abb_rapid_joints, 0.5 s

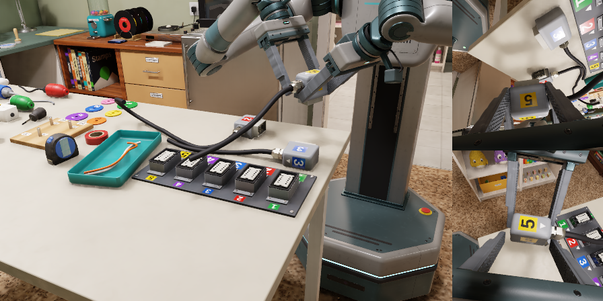R joints 60 37 -39 125 -99 94 8, 547 -100 158, 23 52 -82, 92 -40 0, 90. L joints 83 25 -77 92 -62 70 129, 565 -61 152, -29 -65 -71, 92 -40 -1, 72. Torso joints 565. Camera 1422 221 436, -76 -48 -44, -51 86 -4
T_ROB_R: MoveAbsJ [59.8,37.3,-38.9,125.4,-99.0,94.2,7.5], vmax, fine, tool0;
T_ROB_R: g_MoveTo 90.2;
T_ROB_L: MoveAbsJ [83.2,25.5,-76.8,92.3,-61.7,70.5,129.0], vmax, fine, tool0;
T_ROB_L: g_MoveTo 72.1;
Set_torso [564.8];

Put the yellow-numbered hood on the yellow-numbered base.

T_ROB_R: MoveAbsJ [59.0,36.7,-39.6,125.1,-100.7,93.5,7.2], vmax, fine, tool0;
T_ROB_L: MoveAbsJ [83.1,25.6,-76.7,92.3,-61.7,70.4,128.8], vmax, fine, tool0;
T_ROB_L: g_MoveTo 62.2;
